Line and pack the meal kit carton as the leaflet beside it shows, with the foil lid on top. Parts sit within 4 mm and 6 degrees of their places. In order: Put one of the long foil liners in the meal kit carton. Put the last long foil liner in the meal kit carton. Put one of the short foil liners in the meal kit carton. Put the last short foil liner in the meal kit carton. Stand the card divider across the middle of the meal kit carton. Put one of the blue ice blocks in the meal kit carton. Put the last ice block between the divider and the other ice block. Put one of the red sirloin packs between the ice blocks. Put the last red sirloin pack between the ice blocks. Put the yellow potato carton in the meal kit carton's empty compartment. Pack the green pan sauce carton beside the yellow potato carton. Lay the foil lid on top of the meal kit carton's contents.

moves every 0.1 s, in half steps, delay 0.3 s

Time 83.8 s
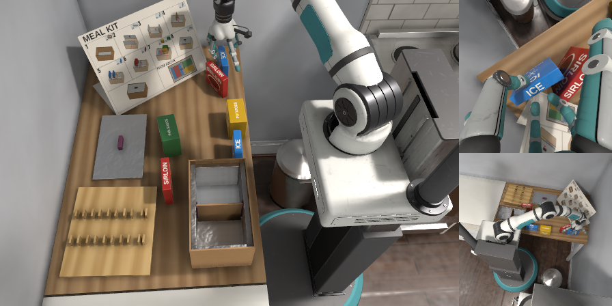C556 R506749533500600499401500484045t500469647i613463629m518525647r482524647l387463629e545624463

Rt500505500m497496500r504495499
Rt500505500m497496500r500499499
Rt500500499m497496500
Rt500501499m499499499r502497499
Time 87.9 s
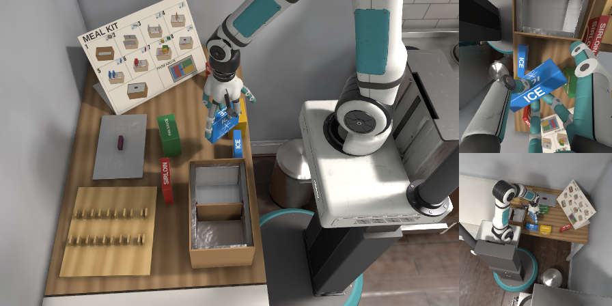C556 R506714427500600501431500572024t500478646i589471645m512515646r489515646l406469643e563572402

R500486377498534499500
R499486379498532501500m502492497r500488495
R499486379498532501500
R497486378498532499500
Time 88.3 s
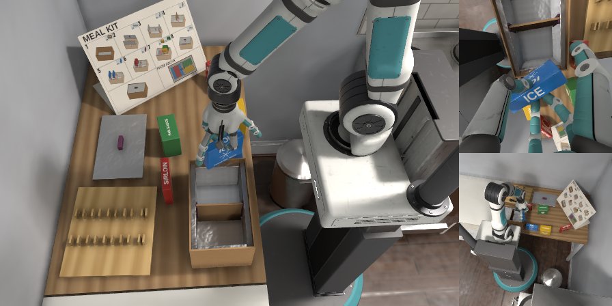C556 R506712400500600501452499587023t500478647i589471645m512515645r489515646l406469643e570570393

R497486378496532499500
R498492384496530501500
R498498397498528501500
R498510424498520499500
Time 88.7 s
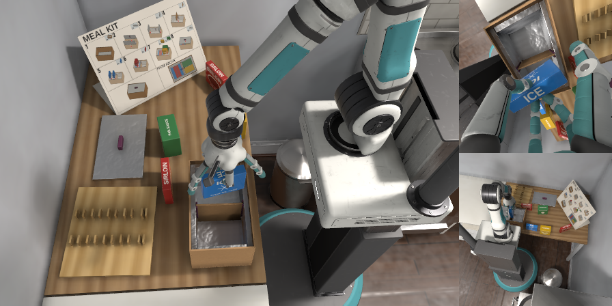C556 R506709373500600501475499597024t500478647i589471645m512515645r489515646l406469643e572570388

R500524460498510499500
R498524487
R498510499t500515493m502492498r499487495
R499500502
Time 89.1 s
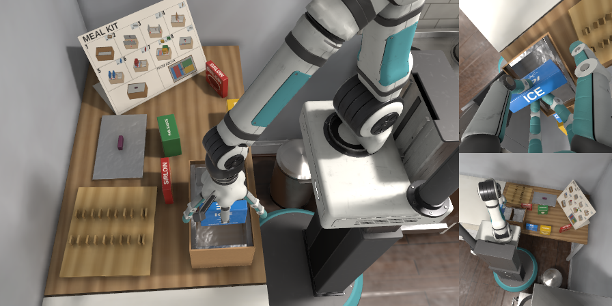C556 R507711353500600501492499600024t500478647i589471645m512515645r489515646l406469643e567571383

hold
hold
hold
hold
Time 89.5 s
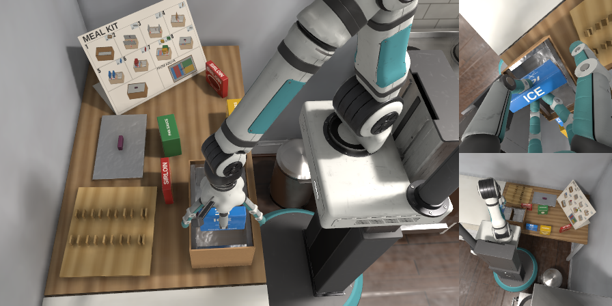C556 R506714352500600500493500600024t500478647i589471645m512515646r488514646l406469643e564572380

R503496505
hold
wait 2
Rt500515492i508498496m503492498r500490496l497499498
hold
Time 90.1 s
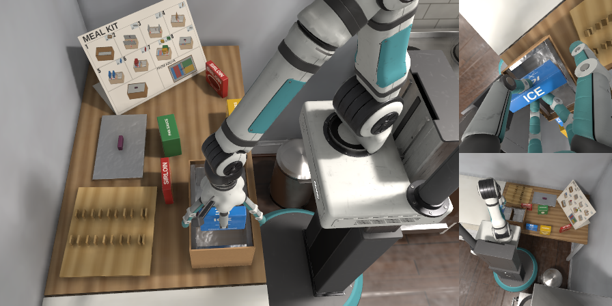C556 R506714352500600500493500600024t500478647i589471645m512515646r488514646l406469643e564572381

Ri508498496m503492497
Ri507497496l497499498
Ri507497495m502492497l497499498
Ri506498496
Ri505498496l497499498
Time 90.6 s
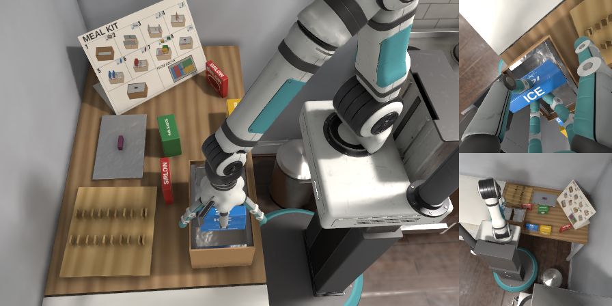C556 R506714352500600500493500600024t500478647i596469641m513515646r488515646l403468642e564572381

Ri506498496l497499498
hold
hold
Ri502500498l497499498
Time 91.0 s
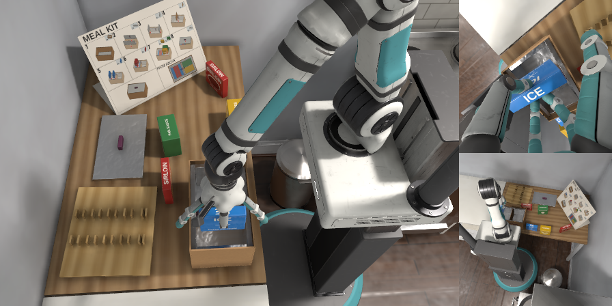C556 R506714352500600500493500600024t500478647i603466636m513515646r488515646l400467640e564572381

Ri502500498
Rl497499498
Ri503499497l497499498
hold
Ri502499498l497499498
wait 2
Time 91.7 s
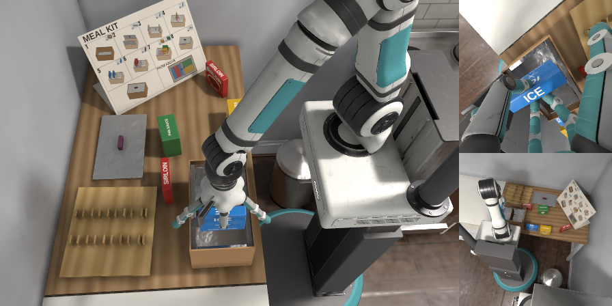C556 R506714352500600500493500600024t500478647i610464631m513515646r488515646l394465636e564572381

hold
R501516504493500502500
R500536506486500504500
R502554509487500502500
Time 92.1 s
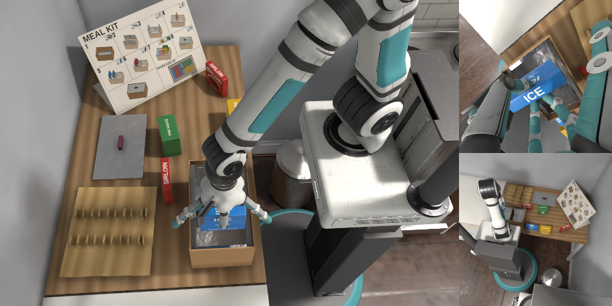C556 R506714352500600500493500600024t500478647i611464630m513515646r488515646l392465634e564572381

R502566507487500500500
R503566505487500500500
R500556506485500500500
R502550507484500499500
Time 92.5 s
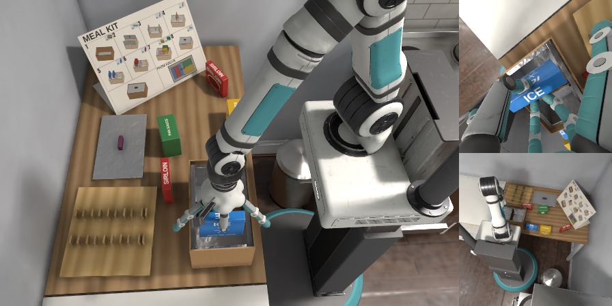C556 R506722352499600493493507600024t500478647i611464630m513515646r488515646l392465633e558574379

R502546507484500499500
R503544505485500500500
R501544502483500501500
R502544501483500501500
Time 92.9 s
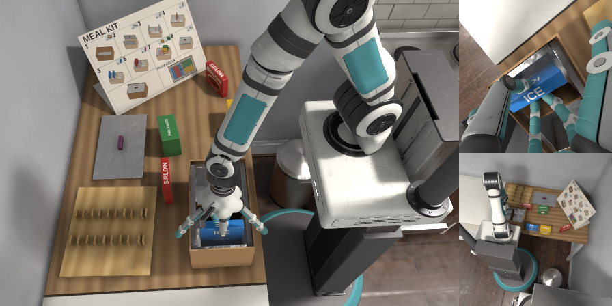C556 R506737353500598481493519598024t500478647i611464630m513515646r488515646l392465633e544580377

R501532502487500500500
R501518502
R502506501496500501500
Rl498500498
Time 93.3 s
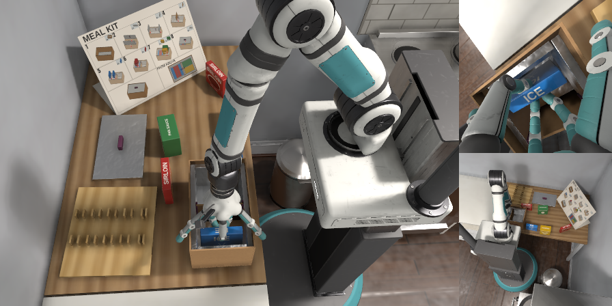C556 R506747353500596471494529595024t500478647i611464630m513515646r488515646l392465633e532588378

Rl497500498
hold
R501500502t500513494m500494498r502492497
Rt500505498m501497499r500496499l501500500
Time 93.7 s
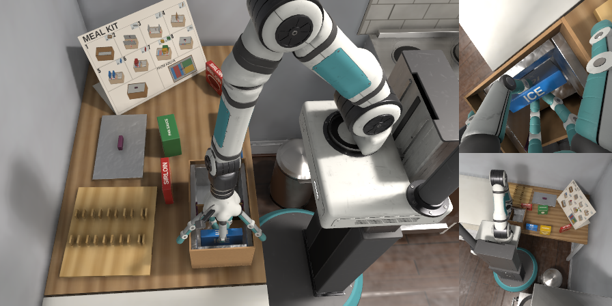C556 R506749353500595468494532594024t500478647i611464630m513515646r488515646l390464632e528591378

Rt500499500m501500500r499500500l501500501
Rl502500501
Rm501501500r499500500l501500501
Rt500500499r499501500
Rt500498499m502502499r498502499
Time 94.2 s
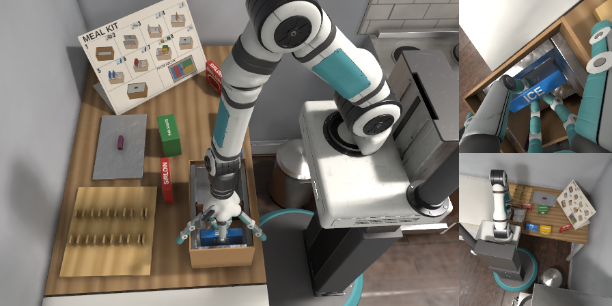C556 R506750353500595468494532594026t500477647i611464630m513516646r489515647l389464631e528591378

Rt500497499m502502499r497503499
Rt500498500m502502500r498502500
Rt500500501
Rt500501500
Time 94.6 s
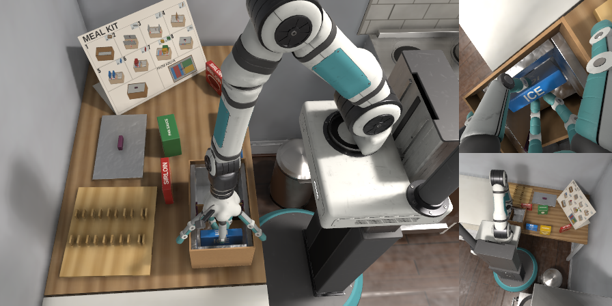C556 R506750353500595467494532594030t500475647i611464630m514517646r487517646l390464631e528591378

R502492499496500501500t500501500l501500501
R503484497490500499500r500499500
R502480494482500499500
R502480494479500500500r499501500l499500499
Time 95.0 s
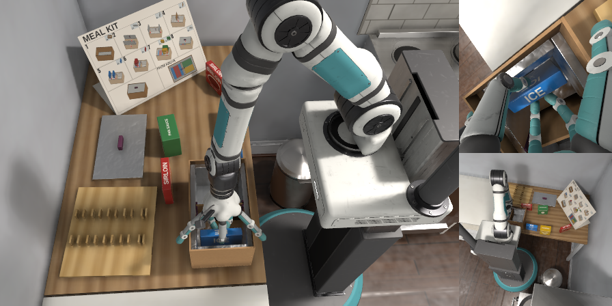C556 R506749353500594467494533594033t500474647i611464630m515519646r485519646l390464631e528591378

R502486492482500499500i501500500m500501500
R503490489484500499500l498499498
R502486492492500500500r500501500l498499498
R502478499504500501500m499501501
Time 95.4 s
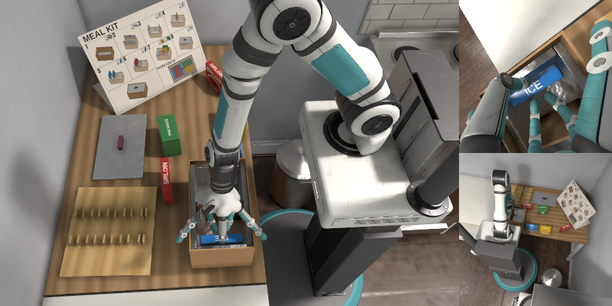C556 R506745350501589455494545589033t500474647i612464629m516519646r485519646l390464632e528590382

R505466504515500500500l499500499
R505454506523500501500r500501500l499500499
R502452507527500502500
R501460504527500502500
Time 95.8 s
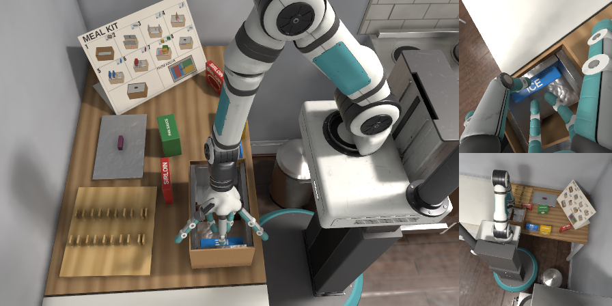C556 R506742349501589454494546588035t500474647i613464629m515520647r485520646l388463630e530589383

R501470504525500501500
R501472504525500501500
R501478504518500501500
R501488504508500500500
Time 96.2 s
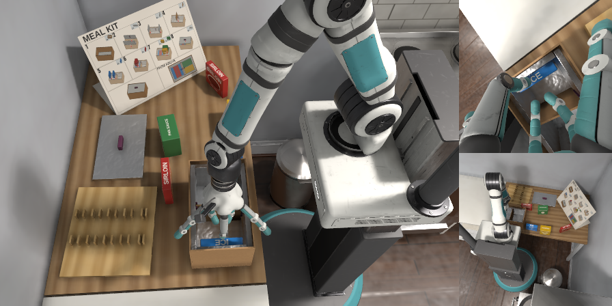C556 R506733350500596472493528596035t500474647i613464630m515520647r485521647l387463629e544580380

hold
hold
hold
hold
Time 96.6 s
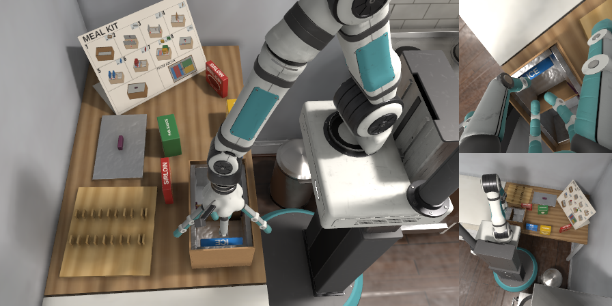C556 R506729351499598482493518598035t500474647i612464630m515520647r485521647l387463629e550577378

Rt500491500i499500500m506508500r495507500l502501502
Ri487504510l515505512
Ri484505512l516505512
Ri483505511r498503500l515505511
Ri486504508l511503506
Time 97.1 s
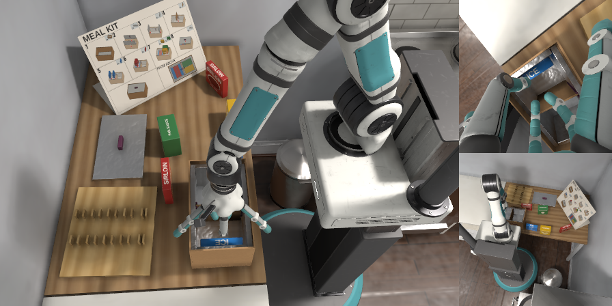C556 R506729351499598482493518598038t500472647i612464630m516522647r484522647l388464629e550577378

Ri490503505l508502504
Ri491503503l506502502
Ri493503502l506502502
Ri494502502l506502502
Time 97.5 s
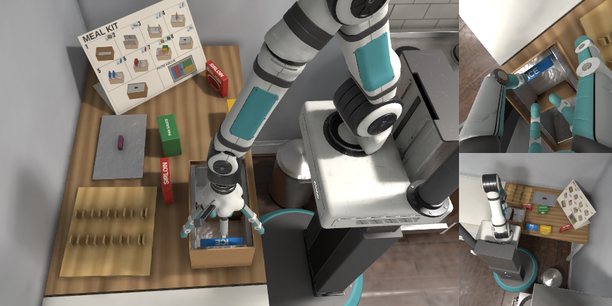C556 R506729351499598482493518598053t500465647i594469643m520528647r480528647l405469642e550577378

Ri493502501l507502502
Ri493502501l506502501
Ri494502501l506502501
R502500507500504500500i494502500l506502501
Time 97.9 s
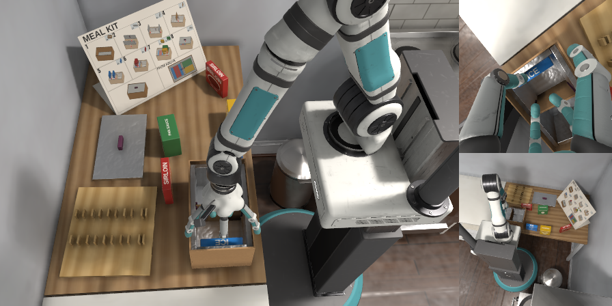C556 R506729351499598482493518598053t500465647i584473646m520528647r480528647l413472645e550577378

R500502535504520499500i494502500l506502500
R497504570507540498500i494502500l506502500
R499504600509558498500i494502500l506502500
R500506617511568497500l506502500
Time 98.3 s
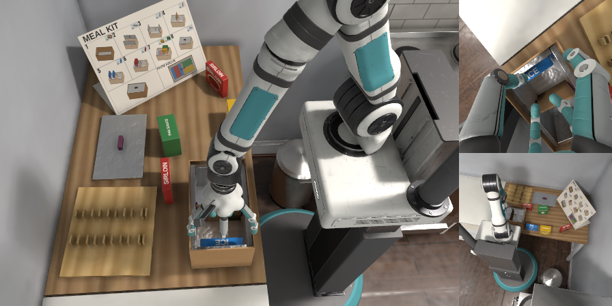C556 R506729351499598482494518598053t500465647i576475647m520528647r480528647l421474647e550577378

R506508623512572495500l505502500
R512508625512572493500
R519508625513572491500
R525510623512572489500
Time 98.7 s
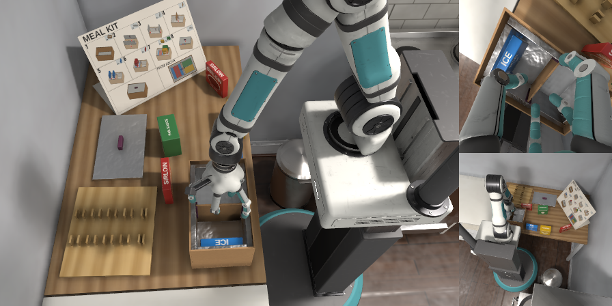C556 R505731371495599490534511593053t500465647i569477647m521528647r480528647l428477647e550576385

R530508622508570488500
R535508619507568490500
R538508610507564490500
R537506597505556489500
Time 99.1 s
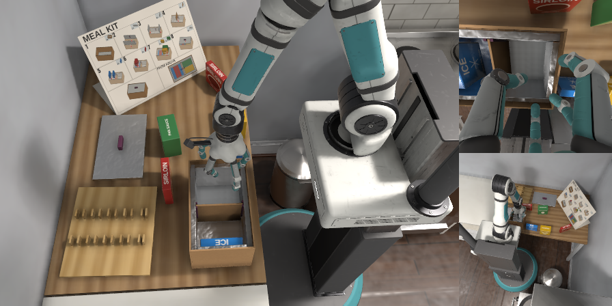C556 R509733399499600499579501561053t500465647i568478647m521528647r480528647l431478647e549577395

R532502574503542490500
R524502551502528494500
R513502527503514497500
hold
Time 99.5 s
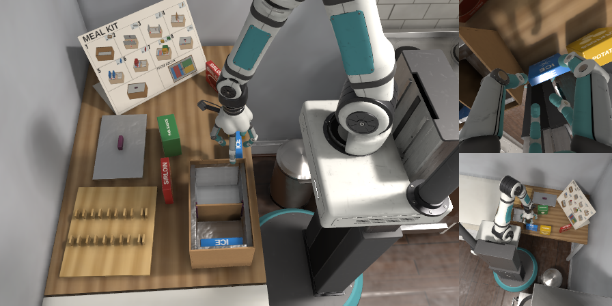C556 R516735423508600501598492518053t500465647i568478647m521528647r480528647l431478647e548578407

hold
R501498498500500500500
R502498501
hold
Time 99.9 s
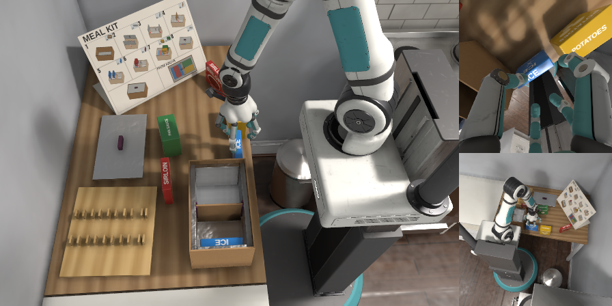C556 R520735430511599500599489504053t500465647i568478647m521528647r480528647l431478647e548579411

hold
hold
hold
hold
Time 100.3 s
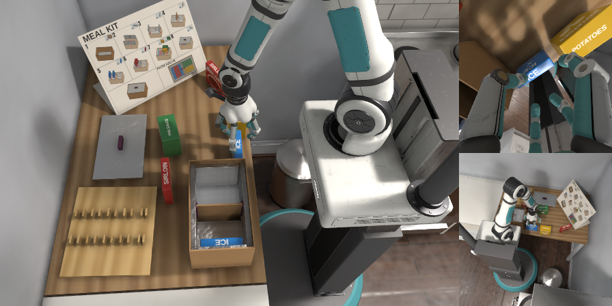C556 R520735430511599500599489504053t500465647i568478647m521528647r480528647l431478647e548579411

R501500498
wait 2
R502498501
hold
R502504501499500502500
R502528501493502508500
R504554501489502515500
R505562504492502514500
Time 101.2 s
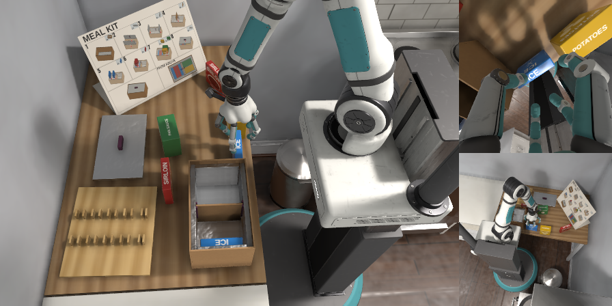C556 R519735429510599500599490504053t500465647i568478647m521528647r480528647l431478647e548579411

R503558503493500508500
R502546501496500505500
R502532499
R502514499
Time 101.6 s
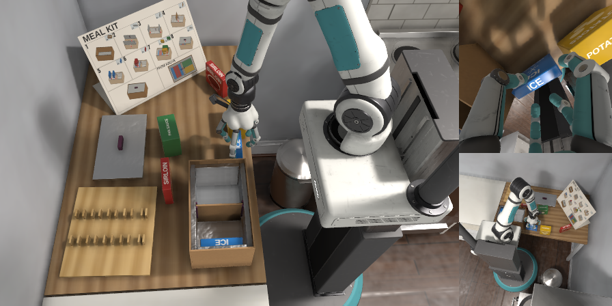C556 R520747429502600494600498503053t500465647i568478647m521528647r480528647l431478647e542585418

R502502501
hold
hold
Rt500505502m498497501r502497501
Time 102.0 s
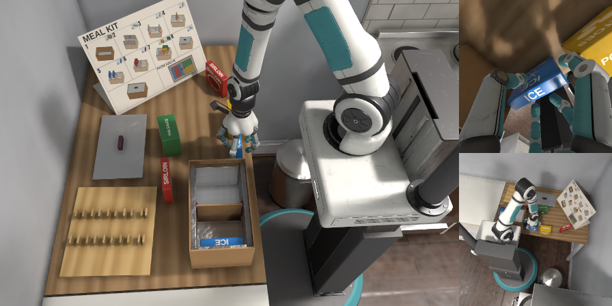C556 R520753429500600493600500503053t500465647i568478647m521528647r480528647l431478647e536591423

hold
hold
Rt500508499m498497501r502497501
Rt500509498
Rt500508498m498497500r502497500
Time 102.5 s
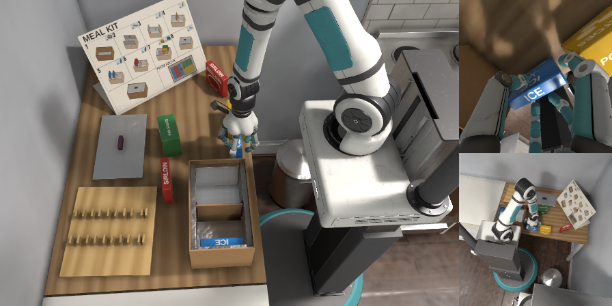C556 R520753430500600493600500503047t500469649i568478647m519526648r481526647l431478647e537591423

Rm497497500r502497501
Rt500503499m497496500r502497500
Rm497496500r503497500
Rt500501500m497495499r503496499
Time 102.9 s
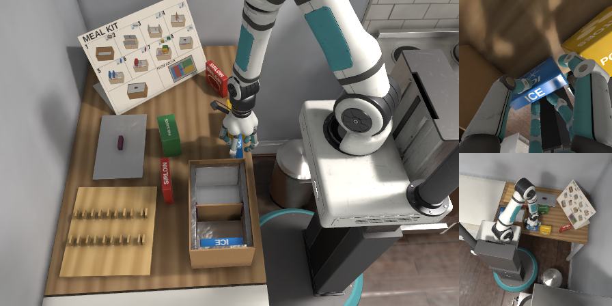C556 R520753429500600493600500503037t500478647i568478647m517524649r483523648l431478647e537591423

Rm496495498r503496499
Rm496495498r503495499
Rt500502499m496494497r503495498
Rt500503499m496494497r504494498
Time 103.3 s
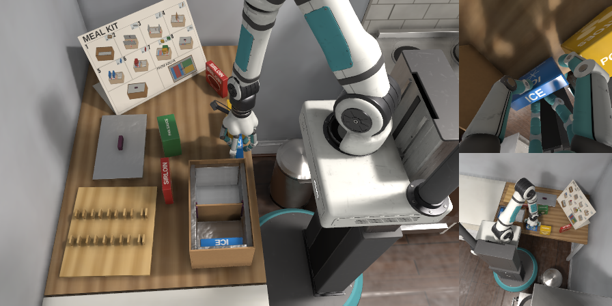C556 R520753429500600493600500503030t500479647i568478647m514519648r486520648l431478647e537591423

R502494499t500505498m497493497r504494497
R502478501t500507497m497493497r504493497
R500456500t500509496m498493497
R500430500t500510495r503493497
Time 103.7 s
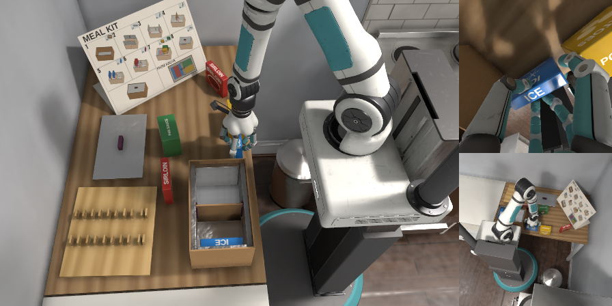C556 R520753429500600493600500503026t500478648i568478647m511516647r488517648l431478647e537591423

R502418499
R504444499
hold
hold
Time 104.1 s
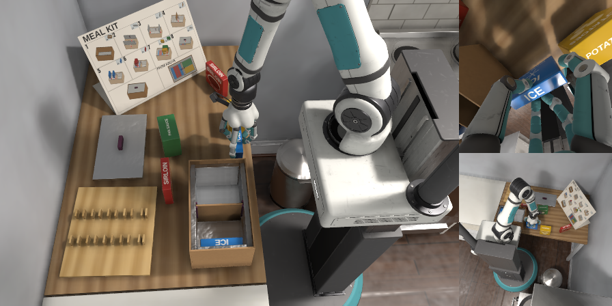C556 R519741429500600493600500503024t500478647i568478647m511515647r489516647l431478647e544584418

hold
hold
hold
R502480501t500506497i543486484m497496498r503495497l458486484
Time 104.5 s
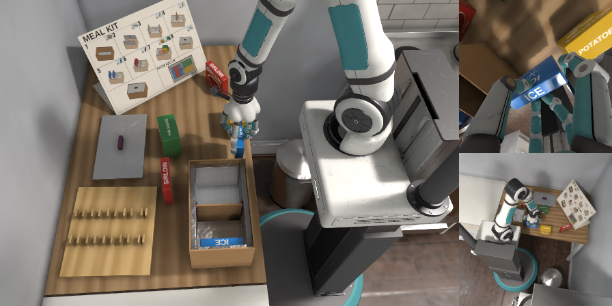C556 R520737429500600493600500503024t500478647i568478647m511515647r490516647l431478647e550579414

R500460500t500511495i539488487m495492496r505491495l462487487
R502444501t500515492i523493492m493489493r507488493l477492492
R502432499500498500500i497501502l503501502
R500414494500486500500i494502504l506502504
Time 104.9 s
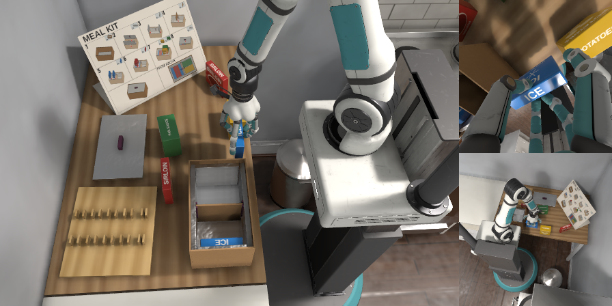C556 R519734430500600493600500503024t500478647i591470644m511516647r490516647l410471643e551579413

R496404484500470500500i493502504l506502504
R491424466500438500500i494502504m495490495l507502504
R485456452500408500500i494502503r505489494l507502504
R483482447498396499500
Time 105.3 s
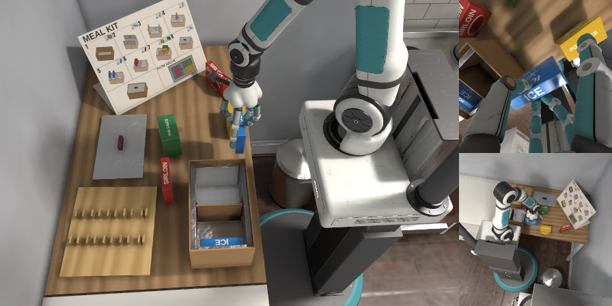C556 R519718428501600493599500511022t500478647i598468640m509515646r491515647l402468640e565572404

R483496447498394499500i497501501m496489494l504502502
R483502447500394500500i497501501
R485502445500394500500
R487502446498394499500
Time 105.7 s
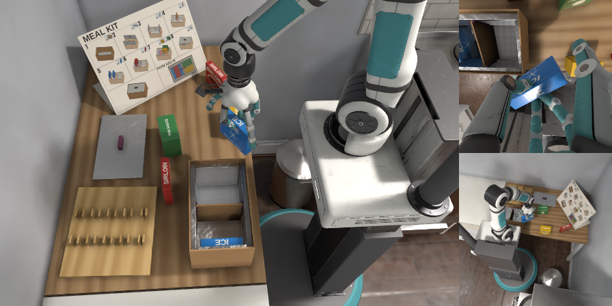C556 R517710419504600495576500565022t500478647i592470644m509515646r491515647l408470644e574570396

R489500447498394499500
R489500447498394501500
R489502447498394501500
R491502447498394499500m497489494r504488494
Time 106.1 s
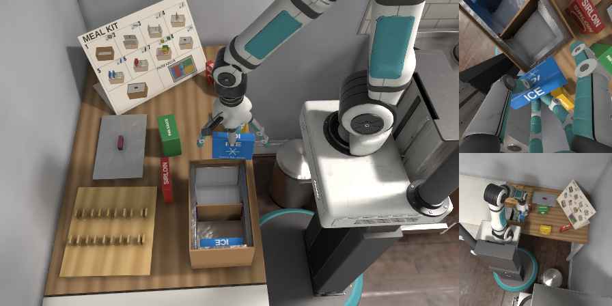C556 R513711405507600501493499600022t500478647i589471645m509515646r491515647l410471645e572570394

R491502447498394499500
R491500447498394499500
R493500446500394500500
R493502448499394502500
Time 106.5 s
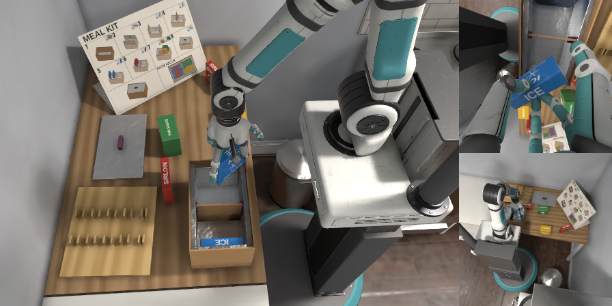C556 R510712393505600506422500563022t500478647i589471645m510515646r491515647l410471645e572570391

R493502448498394499500
R495500448498394499500
R495500448498394499500
R497500449500394500500m498488495r503488494
